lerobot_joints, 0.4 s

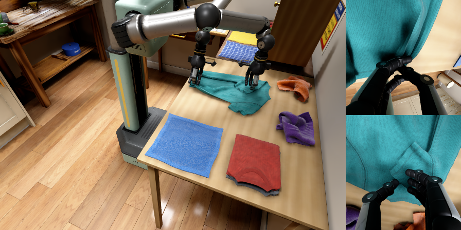R joints 108 -8 -128 53 -67 39 46, 645 1 846, -1 0 -100, -29 96 0, 18, tips 0 -19 144, 23 14 146, 0 17 147, -23 15 146. L joints 106 15 -105 126 -53 -1 -65, 352 -73 831, -1 -35 -94, 8 -94 34, 0, tips 0 -4 140, 23 9 141, 0 -13 150, -23 8 141. Torso joints 605. Base. Camera 614 -1000 1508, -28 66 -70, 92 39 1
{"right_j1.pos": 108.4, "right_j2.pos": -7.9, "right_j3.pos": -127.8, "right_j4.pos": 53.2, "right_j5.pos": -67.3, "right_j6.pos": 38.6, "right_j7.pos": 45.7, "right_grip.pos": 15, "right_thumb_x.pos": 0.0, "right_thumb_y.pos": -19.2, "right_thumb_z.pos": 144.1, "right_index_x.pos": 23.0, "right_index_y.pos": 13.5, "right_index_z.pos": 145.7, "right_middle_x.pos": 0.0, "right_middle_y.pos": 16.9, "right_middle_z.pos": 146.9, "right_ring_x.pos": -23.0, "right_ring_y.pos": 15.1, "right_ring_z.pos": 145.5, "left_j1.pos": 106.0, "left_j2.pos": 15.4, "left_j3.pos": -105.3, "left_j4.pos": 126.1, "left_j5.pos": -53.0, "left_j6.pos": -0.7, "left_j7.pos": -64.9, "left_grip.pos": 0, "left_thumb_x.pos": 0.0, "left_thumb_y.pos": -3.5, "left_thumb_z.pos": 140.5, "left_index_x.pos": 23.0, "left_index_y.pos": 8.7, "left_index_z.pos": 141.2, "left_middle_x.pos": 0.0, "left_middle_y.pos": -12.6, "left_middle_z.pos": 149.8, "left_ring_x.pos": -23.0, "left_ring_y.pos": 8.1, "left_ring_z.pos": 140.8, "t1.pos": 604.8, "forward.pos": 0.0, "left.pos": 0.0, "turn_left.pos": 0.0}

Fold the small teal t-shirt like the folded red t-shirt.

{"right_j1.pos": 112.4, "right_j2.pos": -4.3, "right_j3.pos": -130.1, "right_j4.pos": 59.5, "right_j5.pos": -63.8, "right_j6.pos": 40.2, "right_j7.pos": 31.0, "right_grip.pos": 25, "right_thumb_x.pos": 0.0, "right_thumb_y.pos": -26.0, "right_thumb_z.pos": 145.2, "right_index_x.pos": 23.0, "right_index_y.pos": 24.2, "right_index_z.pos": 146.7, "right_middle_x.pos": 0.0, "right_middle_y.pos": 23.9, "right_middle_z.pos": 146.7, "right_ring_x.pos": -23.0, "right_ring_y.pos": 24.4, "right_ring_z.pos": 146.5, "left_j1.pos": 106.0, "left_j2.pos": 15.4, "left_j3.pos": -105.3, "left_j4.pos": 126.1, "left_j5.pos": -53.0, "left_j6.pos": -0.7, "left_j7.pos": -64.9, "left_grip.pos": 0, "left_thumb_x.pos": 0.0, "left_thumb_y.pos": -15.4, "left_thumb_z.pos": 132.5, "left_index_x.pos": 23.0, "left_index_y.pos": 8.3, "left_index_z.pos": 141.0, "left_middle_x.pos": 0.0, "left_middle_y.pos": 9.3, "left_middle_z.pos": 140.4, "left_ring_x.pos": -23.0, "left_ring_y.pos": 8.4, "left_ring_z.pos": 140.7, "t1.pos": 604.8, "forward.pos": 0.1, "left.pos": 0.0, "turn_left.pos": 0.0}
